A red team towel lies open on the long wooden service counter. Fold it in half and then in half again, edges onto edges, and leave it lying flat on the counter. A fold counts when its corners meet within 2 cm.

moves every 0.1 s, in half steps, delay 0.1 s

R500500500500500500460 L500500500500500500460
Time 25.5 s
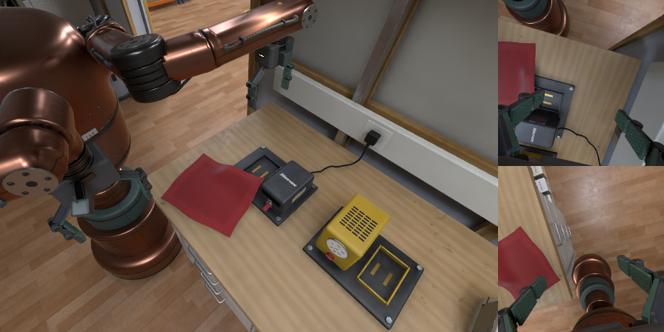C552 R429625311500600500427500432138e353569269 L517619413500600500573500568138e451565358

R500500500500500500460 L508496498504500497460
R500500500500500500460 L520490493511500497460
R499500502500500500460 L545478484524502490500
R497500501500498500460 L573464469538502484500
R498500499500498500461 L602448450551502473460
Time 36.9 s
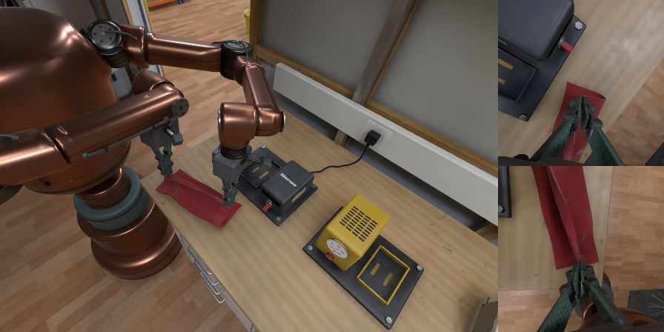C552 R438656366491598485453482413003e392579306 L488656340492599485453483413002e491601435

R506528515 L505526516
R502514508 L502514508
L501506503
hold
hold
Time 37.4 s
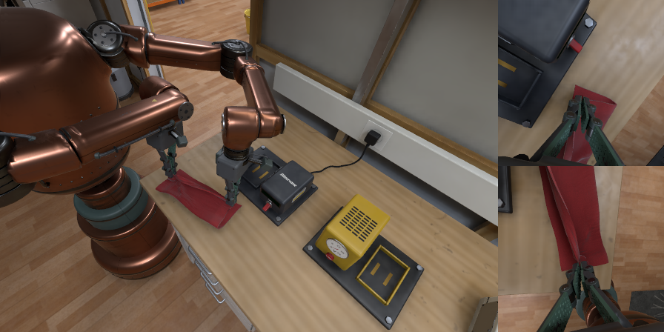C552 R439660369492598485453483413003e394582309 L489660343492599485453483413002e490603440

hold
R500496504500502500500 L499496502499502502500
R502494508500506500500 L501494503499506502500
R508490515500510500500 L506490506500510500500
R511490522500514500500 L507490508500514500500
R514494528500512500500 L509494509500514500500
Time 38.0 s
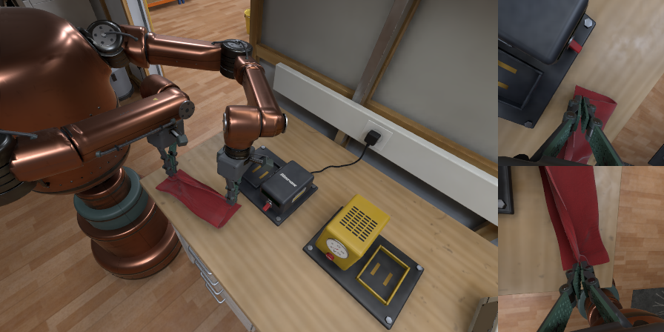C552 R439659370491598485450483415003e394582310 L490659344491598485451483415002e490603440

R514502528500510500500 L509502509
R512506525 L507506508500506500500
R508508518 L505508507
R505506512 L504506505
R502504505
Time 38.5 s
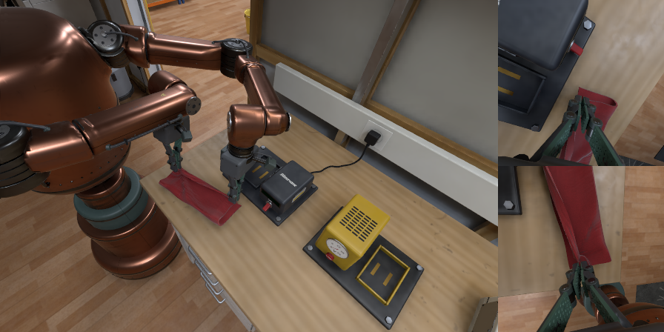C552 R442660375490598485446482418003e396583316 L491660345490598486446482418002e490603441

hold
hold
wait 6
R496500503 L497498501
R495500502500500500539 L495498502500500500539
R495498502
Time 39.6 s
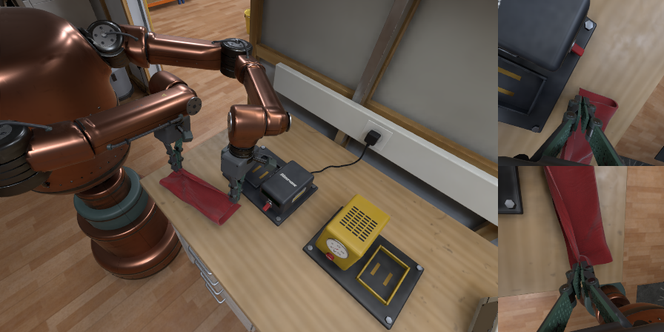C552 R442660375490598486446483418003e397583316 L491660346490598486446483418003e490603441

hold
hold
R500498500
hold
hold
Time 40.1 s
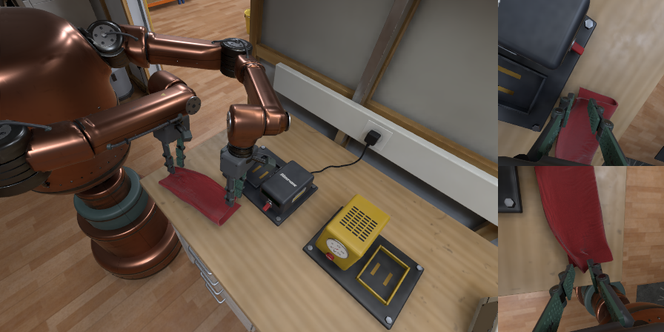C552 R442660376490598486446483418039e397583316 L491660346490598486446482418041e490603441

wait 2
L500498500
R497498501 L500496500
R497496501
R498494499 L500494500
R500486500 L499488502500502500500
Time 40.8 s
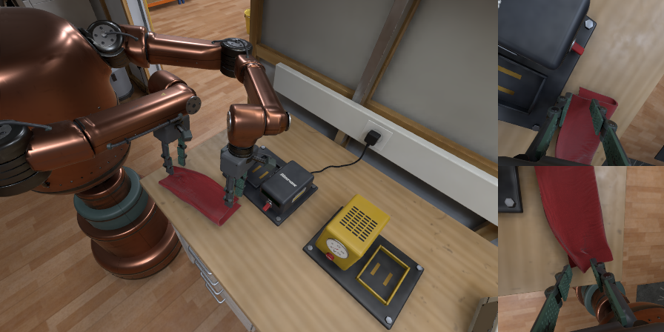C552 R442660376490598486446483418042e397583316 L491660346490598486446482418041e490603441

R496474498500500500533 L499478502500506500533
R484450487 L500462500501518498500
R464426469 L499450497501534498500
R439408444 L499446490502556496500
R417400423 L495448484504576497500
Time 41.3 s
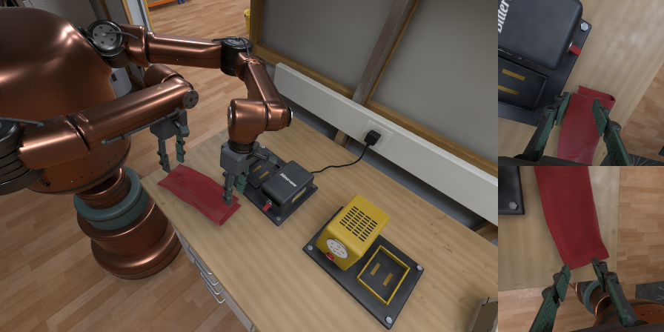C552 R440654374490598486446483418053e395579314 L491655346490599486440483422056e490601441

R402406408 L493458480505588496500
R392414401 L490466476503594495500
R390428397 L490474476503594495500
R390440397e403462393 L490482476501594494500
R393454399 L491492479501594494500
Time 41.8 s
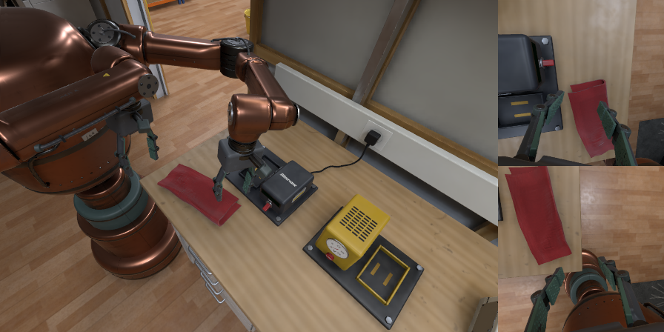C552 R420635356492599486446484417075e378568289 L490647342487599496405486471074e491597429

R398462404 L491502479499596493500
R404472412 L492510482499596493500
R415480422 L491520484498594495500
R427488433 L493532487498584495500
R441492445 L495540488497572496500
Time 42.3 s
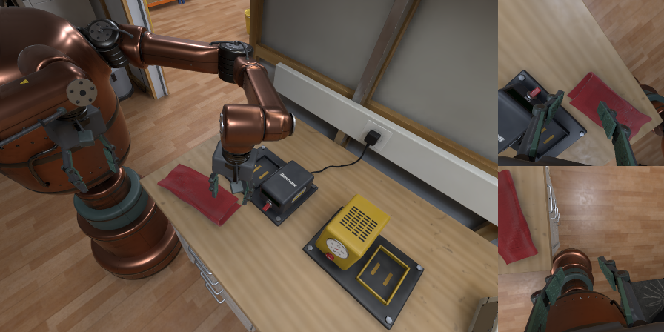C552 R402628339491599486446483417075e359565274 L488648338491600503406490533074e490597421

R457496461 L497540494499550497500
R472496476 L497536496499530497500
R486498488
L498512499
hold
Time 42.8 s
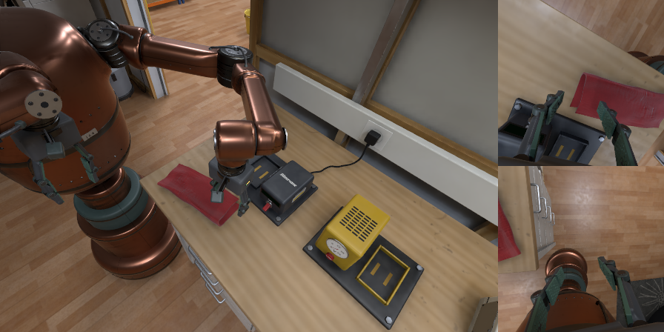C552 R395628332491599486446483417075e353565270 L488655337494600505419492558075e490599420

R498500499
hold
hold
L497514501500500500467
L495528502
L494540503500502500500
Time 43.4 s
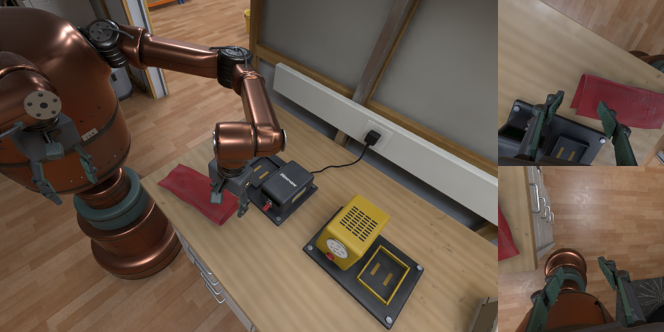C552 R395628332490598486446483418075e353565270 L488656337494600504419492558069e490600420

L495544502
L497544501
L497542501
L499532502
hold
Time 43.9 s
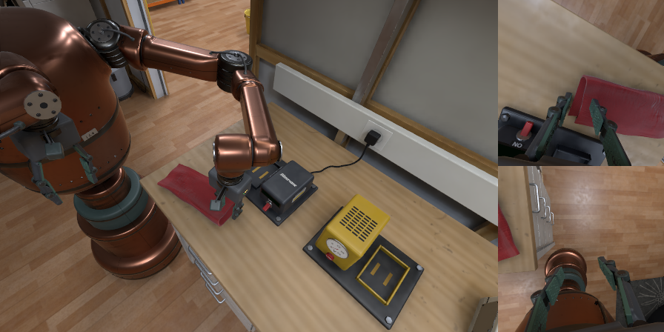C552 R395628332490598486446483418075e353565270 L487664337494600505419492559041e490603421

L500510500500500500500
L500510500500500500491
L498510504
L494510506500500500482
L492510507
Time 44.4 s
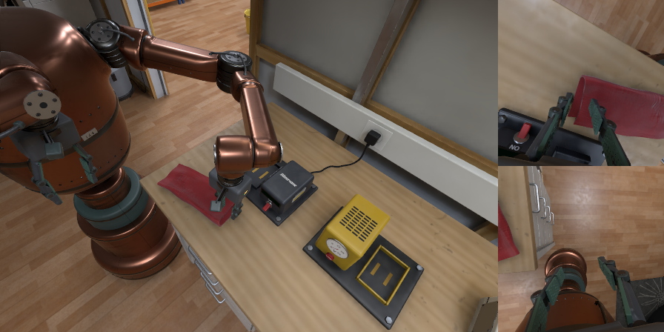C552 R395628332490598486446483418075e353565270 L487664338493600505420491559035e489603421

L491512509499500497490
L491512509499500497490
L487512511499500497490
L486512513500500500490
L488512509500500500492
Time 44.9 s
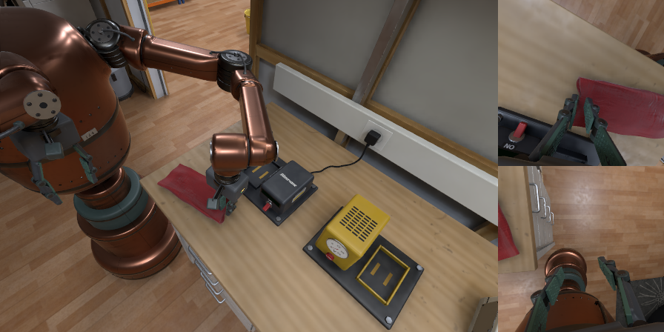C552 R395628332490598486446483418075e353565270 L485664339494600504419492559014e490603422

L491512509500500500493
L492510507502500501494
L491502509502500501495
L488494509
L486482513
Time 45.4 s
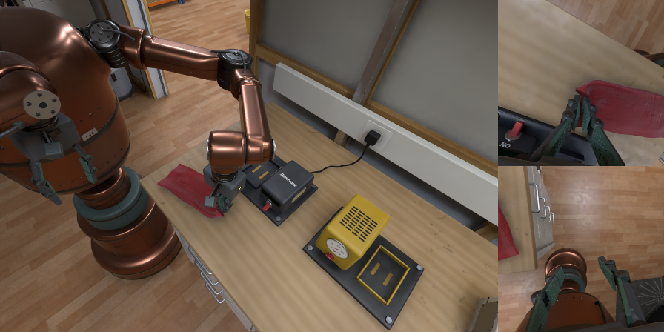C552 R395628332490598486446483418075e353565270 L483663340493600504420492559005e490603424

L485474515
L487476511
L492482507
L496492503500500500490
hold
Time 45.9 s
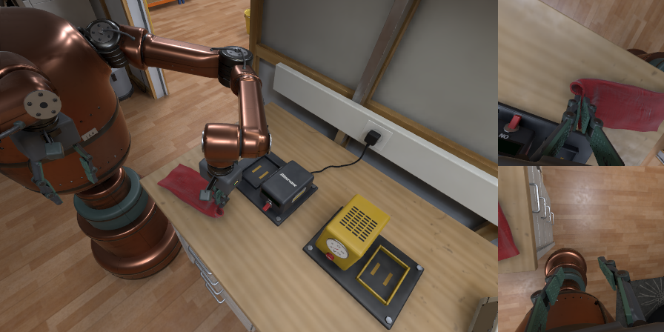C552 R395628332490598486446483418075e353565270 L481660342494600505420492559004e490601425

hold
hold
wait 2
L495486502
L490472506
L477446513
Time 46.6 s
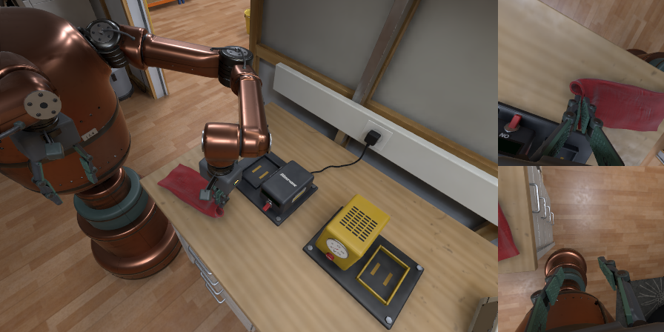C552 R395628332490598486446483418075e353565270 L481660342494600505420492559004e490601425

L463426523499498497500
L445414534
L430416546497498496500e504446534
L412434557497498496500e503448540
L402454563497498496500
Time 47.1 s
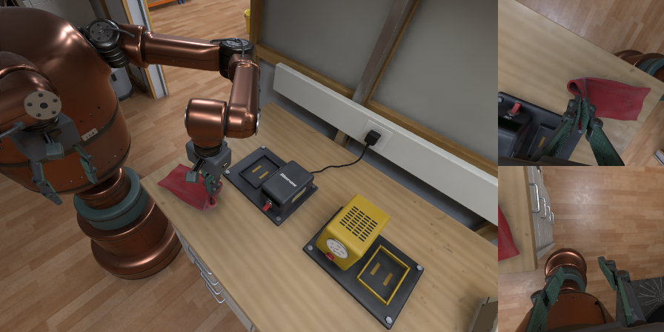C552 R395628332490598486446483418075e353565270 L472646347496600503419495558004e491593430

L395484568497498496500
L395506568499498497500
L399528566499498497500
L406540561499496497500
L420550552
